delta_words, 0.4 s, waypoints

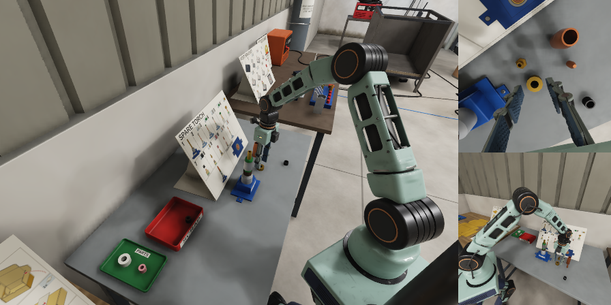R 165 673 796, -1 100 0, 62 0 78, 47. Base. Camera 721, 2 62 78, 100 -3 0

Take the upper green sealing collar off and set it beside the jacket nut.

R left 12 up 155 near 22 tipaway 0 open 3 B500500500
